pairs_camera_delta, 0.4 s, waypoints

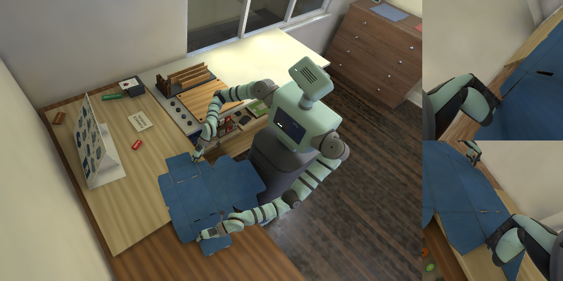R -85 121 1449, -16 68 72, -58 53 -62, 0, tips 18 37 67, 14 41 105, 5 37 62. L -62 470 1188, -55 65 53, 74 9 67, 0, tips 18 -37 68, 15 -38 104, 5 -36 62. Base. Camera 2050, 9 -61 -79

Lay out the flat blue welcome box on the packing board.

R: position x=-3 y=-2 z=+4 rotation rx=-0.2 ry=+0.2 rz=-0.2 thumb thumb_x=+0 thumb_y=+0 thumb_z=+1 index index_x=-1 index_y=+3 index_z=+1 middle middle_x=+0 middle_y=+0 middle_z=+0 | L: position x=-3 y=-3 z=+2 rotation rx=-0.2 ry=+0.2 rz=-0.2 thumb thumb_x=+1 thumb_y=-1 thumb_z=+1 index index_x=+0 index_y=+0 index_z=+0 middle middle_x=+0 middle_y=+0 middle_z=+0
